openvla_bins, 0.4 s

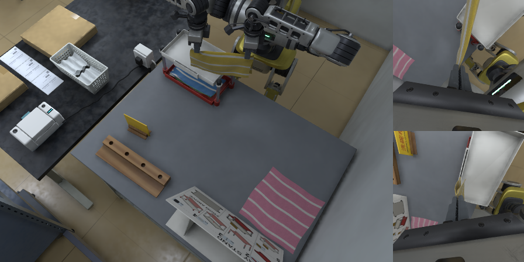R 2 -315 1162, 0 46 89, 17 -88 45, 2. L 193 -288 1147, 0 45 89, 16 -88 45, 3. Base. Camera 1236, -1 -45 -89

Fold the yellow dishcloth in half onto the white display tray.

125 111 136 128 126 121 0 128 106 138 128 124 121 13 128 128 128
